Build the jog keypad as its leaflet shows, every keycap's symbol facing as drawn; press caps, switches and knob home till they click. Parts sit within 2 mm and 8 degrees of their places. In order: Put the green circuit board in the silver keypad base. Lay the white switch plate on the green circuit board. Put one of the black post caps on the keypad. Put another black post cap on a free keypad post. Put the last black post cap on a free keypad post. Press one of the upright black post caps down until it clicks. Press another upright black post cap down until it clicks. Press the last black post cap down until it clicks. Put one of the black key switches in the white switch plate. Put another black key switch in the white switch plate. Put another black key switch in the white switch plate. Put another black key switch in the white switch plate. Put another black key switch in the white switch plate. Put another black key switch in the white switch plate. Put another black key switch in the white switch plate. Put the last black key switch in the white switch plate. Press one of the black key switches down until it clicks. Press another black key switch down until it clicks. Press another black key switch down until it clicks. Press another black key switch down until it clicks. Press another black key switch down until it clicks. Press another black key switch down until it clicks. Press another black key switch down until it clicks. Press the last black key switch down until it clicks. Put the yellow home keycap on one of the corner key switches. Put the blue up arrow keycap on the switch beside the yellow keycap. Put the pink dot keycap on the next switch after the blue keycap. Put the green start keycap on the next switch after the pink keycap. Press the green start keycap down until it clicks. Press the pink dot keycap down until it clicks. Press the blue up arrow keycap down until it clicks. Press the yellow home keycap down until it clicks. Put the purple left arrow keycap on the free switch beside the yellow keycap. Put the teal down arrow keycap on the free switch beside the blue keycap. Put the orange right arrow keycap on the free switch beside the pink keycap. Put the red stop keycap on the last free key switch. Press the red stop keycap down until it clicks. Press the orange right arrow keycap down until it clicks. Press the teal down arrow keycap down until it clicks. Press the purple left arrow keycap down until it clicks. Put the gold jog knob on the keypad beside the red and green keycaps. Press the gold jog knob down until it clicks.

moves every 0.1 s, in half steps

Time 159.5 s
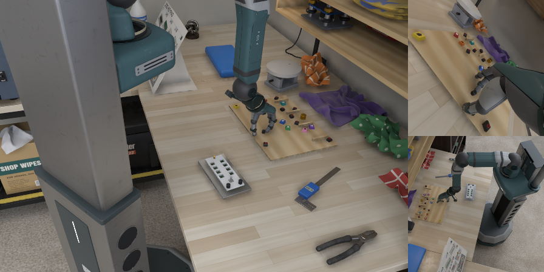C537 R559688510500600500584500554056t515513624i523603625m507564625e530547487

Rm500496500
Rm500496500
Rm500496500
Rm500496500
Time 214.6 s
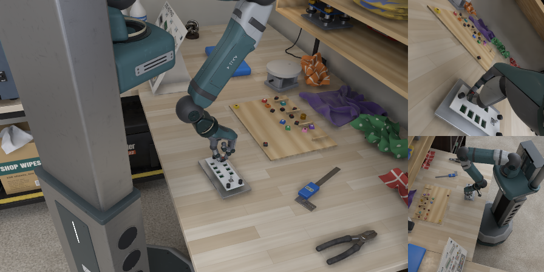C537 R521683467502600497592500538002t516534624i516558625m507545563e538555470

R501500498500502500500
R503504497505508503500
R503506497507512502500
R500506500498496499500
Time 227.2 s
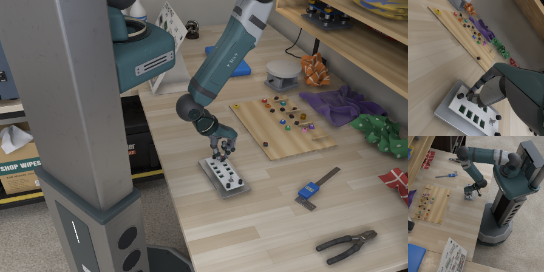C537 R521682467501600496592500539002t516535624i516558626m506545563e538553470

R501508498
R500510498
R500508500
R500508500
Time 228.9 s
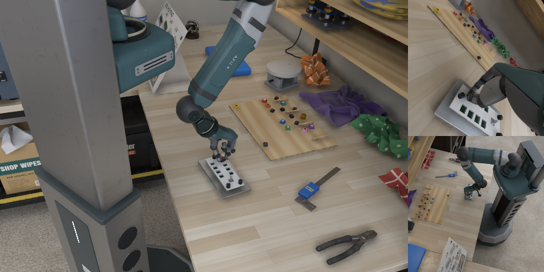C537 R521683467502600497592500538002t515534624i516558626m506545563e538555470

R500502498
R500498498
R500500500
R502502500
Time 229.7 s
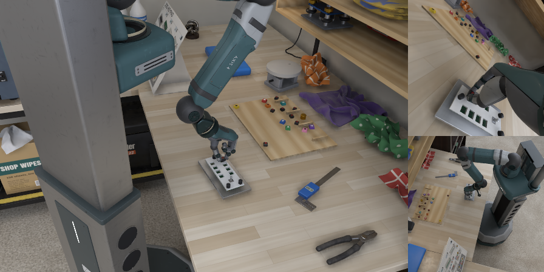C537 R522683467501600499594500534002t516534624i516558626m506545563e538555469

R500508502491486498500
R502508500502504501500
hold
R500508500502504501500
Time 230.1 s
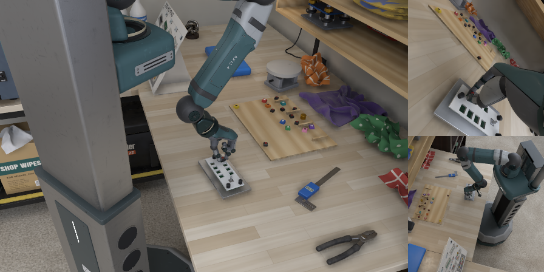C537 R522683467502600496592500539002t516534624i516558626m506545563e538555470

hold
hold
R502502500
R500498500
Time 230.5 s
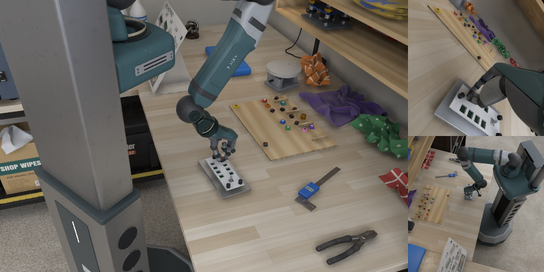C537 R522683467501600496592500539002t516534624i516558626m506545563e538554470

R498500499
R498502499500502500500
R497504497504508501500
R499506496507512502500
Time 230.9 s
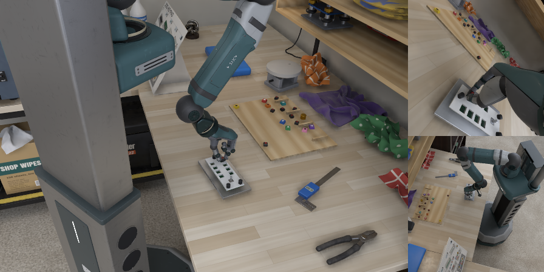C537 R521683467501600498593500537002t516534624i516558626m506545563e538555469

R498508500498496499500
R497508503486480495500
R499508502491486498500
R500508500500504502500
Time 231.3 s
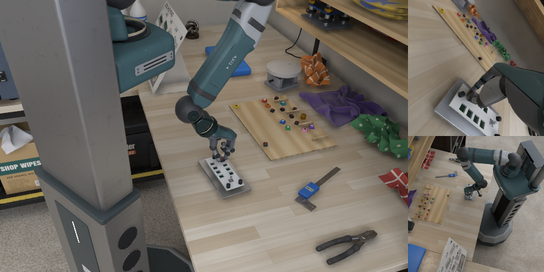C537 R521683467503600494591500542002t516534624i516558626m506545563e538555470

R500508498505508503500
hold
hold
R500502500
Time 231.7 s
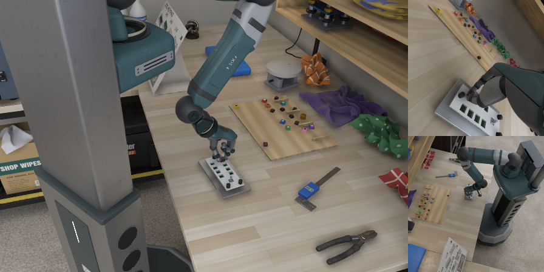C537 R521683467502600496592500539002t516534624i516558626m506545563e538555470

R500498500
hold
R501502498500504502500
R503504497505510503500
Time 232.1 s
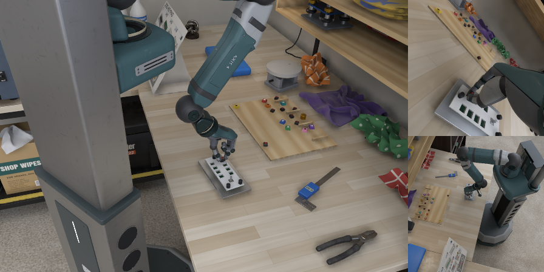C537 R521683467501600496592500538002t516534624i516558626m506545563e538554470

R503506497507512502500
R500508500498496499500
R499508502488478495500
R500508502491486496500
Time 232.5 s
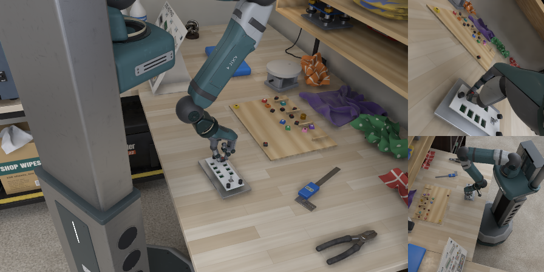C537 R521683467502600495592500540002t516534624i516558626m506545563e538555470

R502508500502504501500
hold
R502508500502504501500
hold
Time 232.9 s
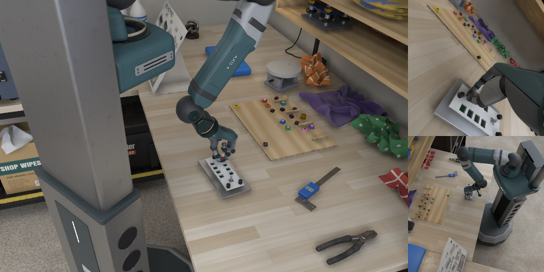C537 R521683467501600496592500538002t516534624i516558626m506545563e538555470

hold
R500502500
R500498500
R500500502
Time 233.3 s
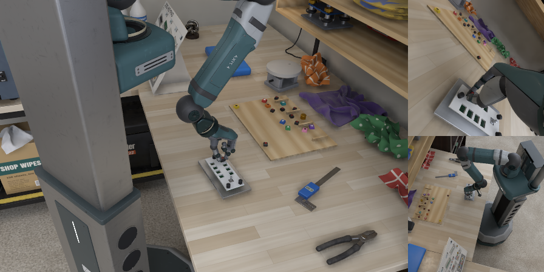C537 R521683467501600496592500538002t516534624i516558626m506545563e538554470

R499502502
R499504502504506501500
R500506500507510502500
R500508502498496499500
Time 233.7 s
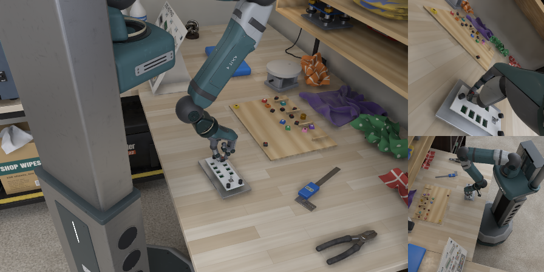C537 R521683467501600499594500535002t516534624i516558626m506545563e538555470

R499508502488480495500
R499508502491486498500
R500508500500502502500
R502508500505508503500
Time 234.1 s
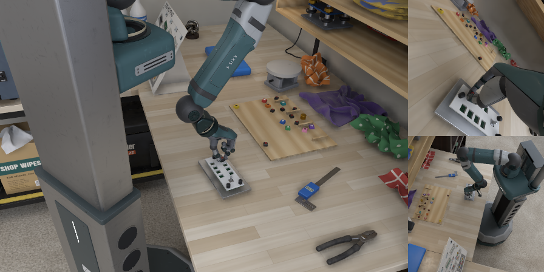C537 R521683467502600496592500540002t516534624i516558626m506545563e538555470

hold
hold
R500504500
R500502500
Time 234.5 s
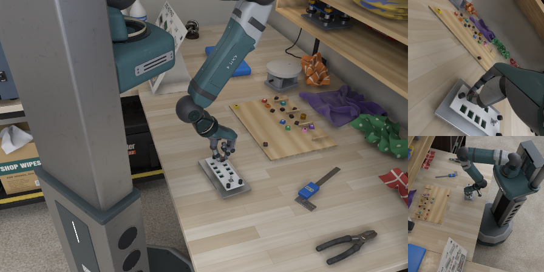C537 R521683467502600496592500539002t516534624i516558626m506545563e538555470

R500496500
R502490501
R516480506t501513496i501489496
R534472512
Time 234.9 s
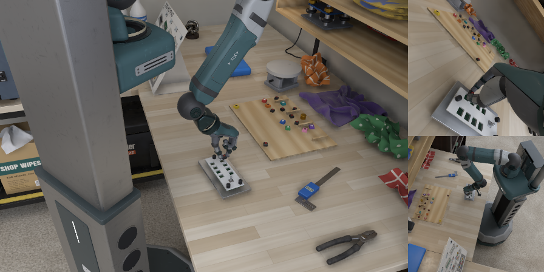C537 R523680468502600496592500539002t516535624i516558626m506545563e538552470

R561478522500502500500
R585490528
R599496533500504502500
R599498535
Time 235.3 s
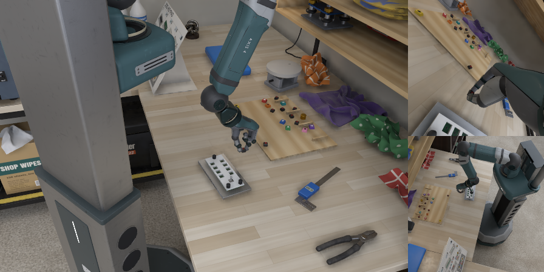C537 R540678474501600497593501537001t516535624i516558626m506545563e538542470

R599498535502502500500
R599500533502502500500
R599504533
R597510534
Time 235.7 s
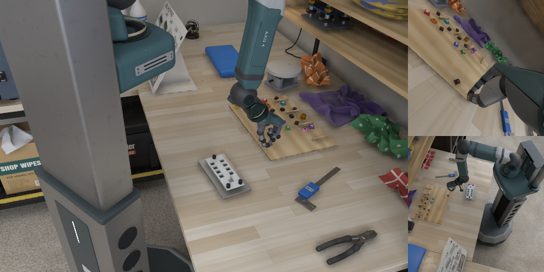C537 R561679481500600498593500536001t516535624i516558626m506545563e538538469

R579524528502502500500
R556536519
R529538509
R511530501
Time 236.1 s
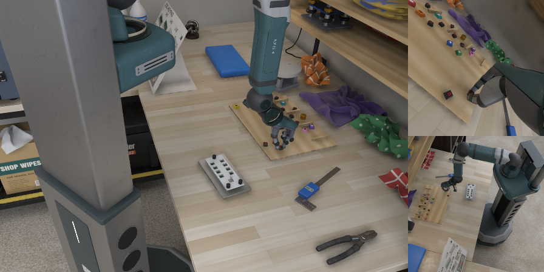C537 R571686484500600498594500535001t516535624i516558626m506545563e539544469

R502518500
hold
hold
hold
Rt501506498i501494498
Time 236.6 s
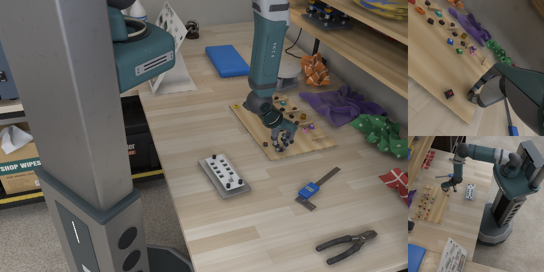C537 R571687484501600498594500535002t516535624i516558626m506545563e539547469

Rt500501500i500500501
Rt500498500i500502500
Rt500496500i500504499
Rt500490500i499514499m500500502
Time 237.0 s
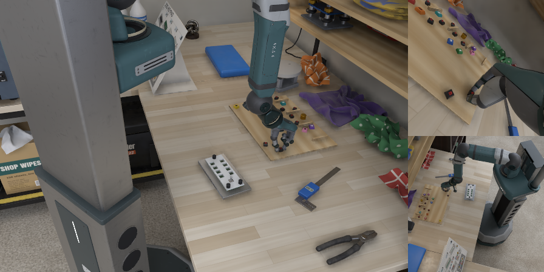C537 R571687484501600498594500535005t516532624i516560626m506545563e539547469

Rt499487500i499514498m500501504
Rt499492500i499513498m500499504
Rt500498500i500506499m500498507
Rt500502500i500499501m500498507
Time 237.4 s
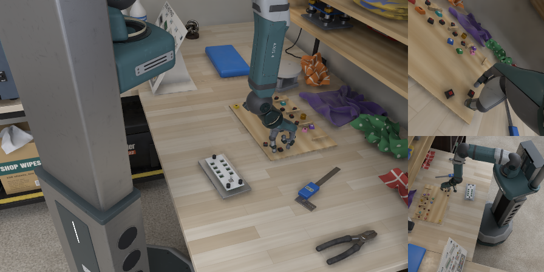C537 R571687484501600498594500535021t515523624i515574624m506544569e539547469

Ri500496501m500500506
Rm500500504
hold
Rm500500501
Ri500499500
R500494500
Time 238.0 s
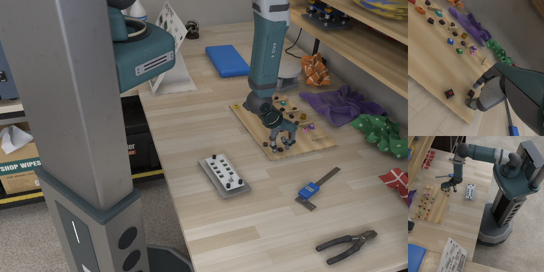C537 R571687484501600498594500535018t515524624i515571625m506543574e539547469

R500486500
R499476494
R496470483500504500500
R495474481
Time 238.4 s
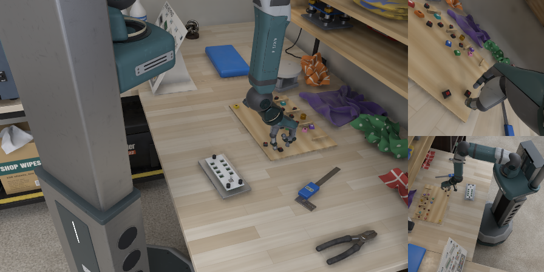C537 R571683483501600498594500535018t515524624i515570625m506543574e539542469

R497486488
hold
hold
R502500501
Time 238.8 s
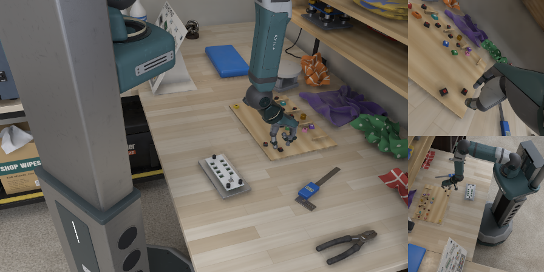C537 R570681482501600498594500534018t515524624i515570625m506543574e539541468

R505502503
R503502503
hold
hold
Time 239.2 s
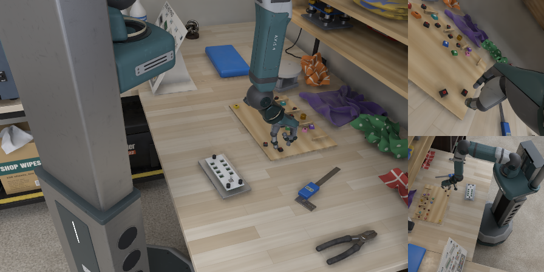C537 R571682482501600498594500534018t515524624i515570625m506543574e539541468

hold
R503512512500498500500
R505526519
R504530516
R501526506500500500500
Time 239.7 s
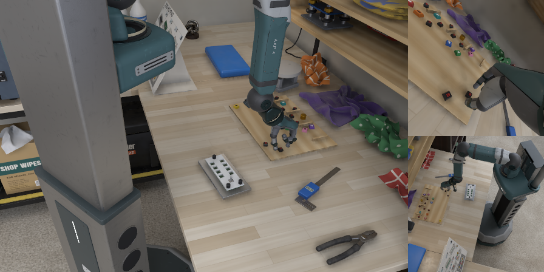C537 R572686485501600499594500535018t515524624i515570625m506543574e539545469

R498516500
hold
hold
hold
R500502500t500505500i500495500
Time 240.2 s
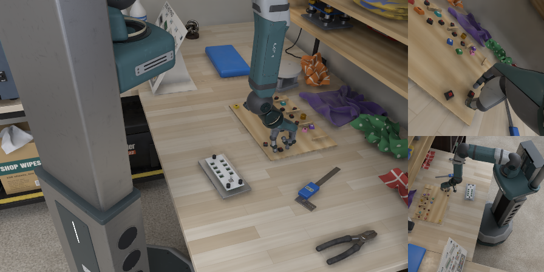C537 R571687485501600499594500535017t515524624i515570625m506543574e539547470

R500504500
Rt500505500
R500504500t500505500i500494500
Rt500505500
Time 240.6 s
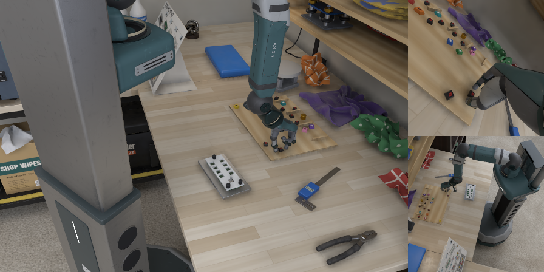C537 R571687485501600499594500535012t515527625i515566626m506543574e539547470

Rt500506500i500495500
Rt500506500i501494500
Rt500507500i501493500
R500502500t500507499i501494500
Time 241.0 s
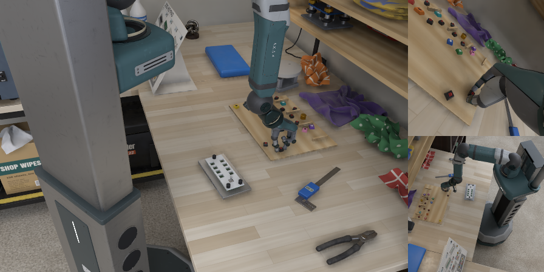C537 R571687485500600499594500535005t515531625i516560626m506543574e539547470

R502500500500500500500t501508499i501493500
R502496500t501506498i501495498
R500488498t501510497i501492497m500500498
R493474498t501513496i502488495m500500497
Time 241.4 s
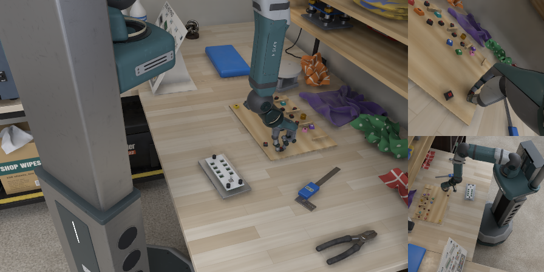C537 R571686485500600499594500535002t515533625i516558626m506544574e539546469

R480460493m500500497
R446462482t501513496i502487495m500500497
R417470471498498500500i502488496m500500497
R396484464m500500497
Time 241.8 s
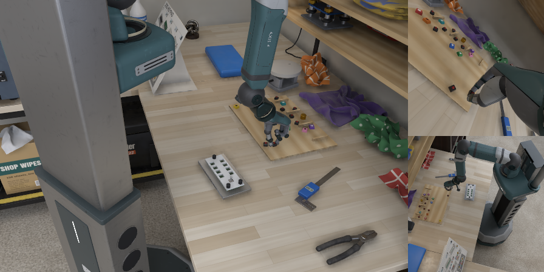C537 R562679481501600498594500535001t515534625i516557626m506544570e538538469

R390494461498498499500
R387500460498498499500m500500497
R387502460498498500500
R388504462498498500500
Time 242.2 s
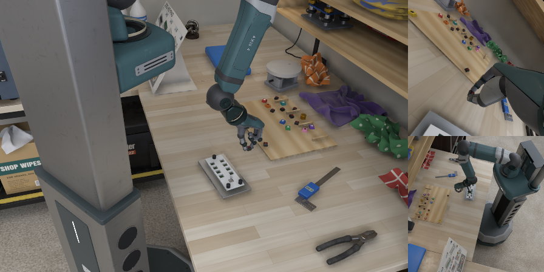C537 R539678473501600497593500537001t514535625i516558626m506544567e538541470

R394508464498496500500t502512496m500500497
R423514473
R455520484
R478518493500500500500m500501498
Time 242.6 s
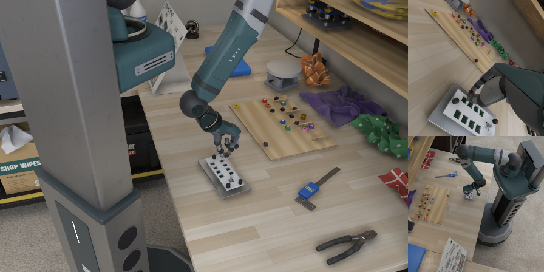C537 R523680468501600496592500539001t515535625i516558626m506544564e539551470

R489512497
R495506497
R498504499
hold
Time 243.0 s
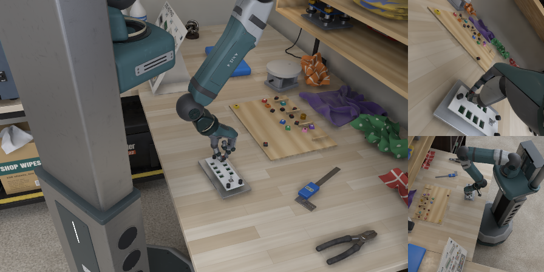C537 R521682467502600496592500539002t515535625i516558626m506545563e538553470

hold
hold
R498504499500498500500
R496508499498498500500
R498510499
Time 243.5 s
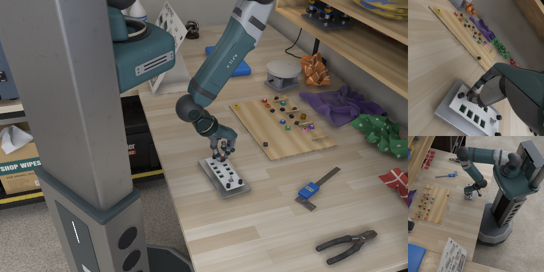C537 R521683467501600496592500539002t515535625i516558626m506545563e538554470

R500508500
hold
R500506500
hold
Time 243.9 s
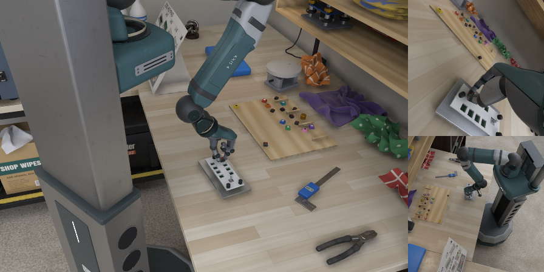C537 R521683467501600496592501539001t515535624i516558626m506545563e538555470

Rt503512497
hold
hold
R501508498506510501500
R501508498509516502500
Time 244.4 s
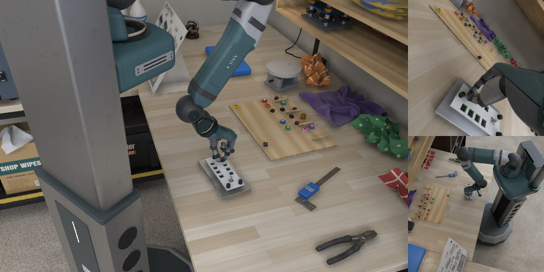C537 R521683467501600497593500537001t515535625i516558626m506545563e538555470

R500508502497494497500
R499508504484472492500
R499508504490482494500
R502508500502506501500
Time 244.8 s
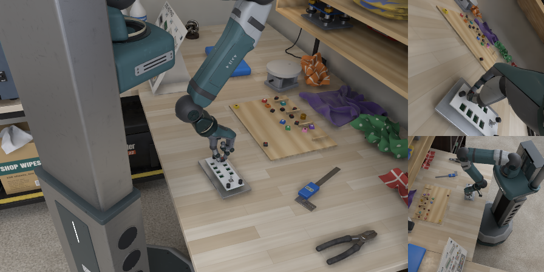C537 R521683467503600493589500545001t515535625i516558626m506545563e538555471

R501508498507512502500
hold
hold
R500502500
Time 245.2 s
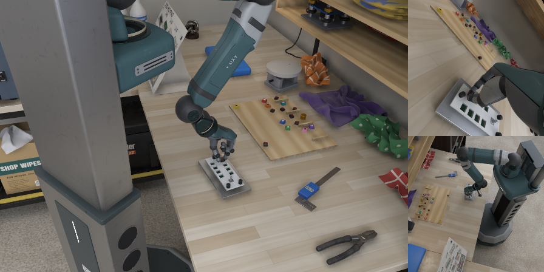C537 R521683467502600496592500540001t515535625i516558626m506545563e538555470

R502498500
hold
R502500501502502500500
R502502500504508501500
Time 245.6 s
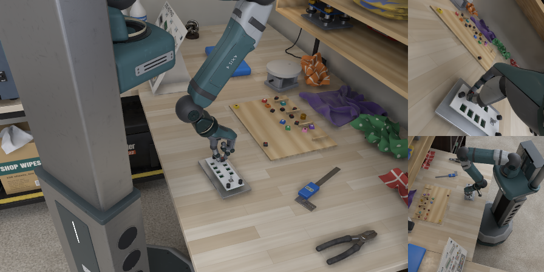C537 R521683467502600496592500540002t516534625i516557626m506545563e538555470

R502504500507512502500
R502506501498496499500
R501508504488480495500
R501508504493486496500
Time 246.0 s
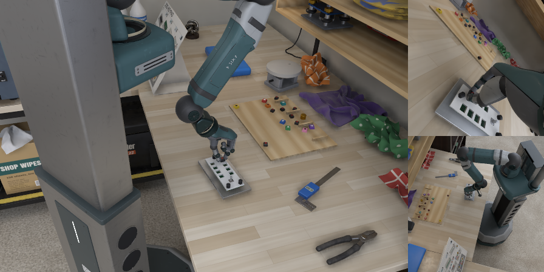C537 R521683467502600495591500542002t516534625i516557626m506545563e538555470

R502508500502502500500
R502508500504508501500
R502508500
hold
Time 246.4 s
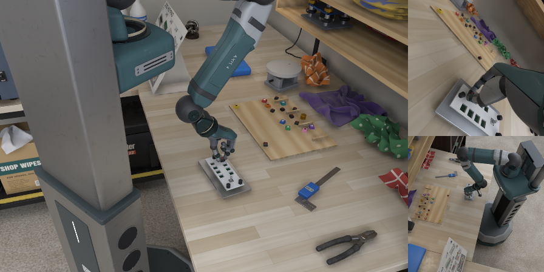C537 R521683467502600496592500540002t516534625i516557626m506545563e538555470

hold
R502502501
R502500500
R500498500
R498500499502502500500
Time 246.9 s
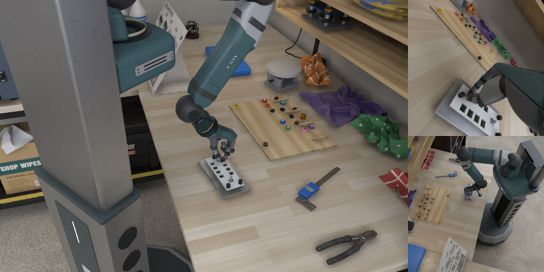C537 R521683467502600496592500540002t516534625i516557626m506545563e538555470

R498502499504508501500
R499506496507512502500
R498506500498496499500
R497508503486478495500
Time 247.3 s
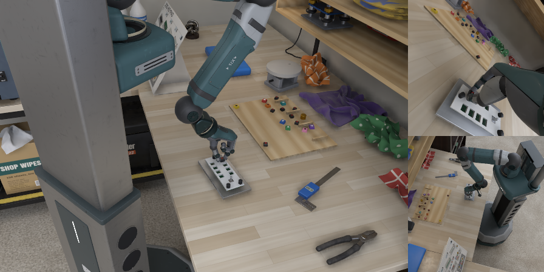C537 R521683467502600498593499537002t516534625i516557626m506545563e538555470

R499508502491486498500
R500508498502504501500
hold
hold
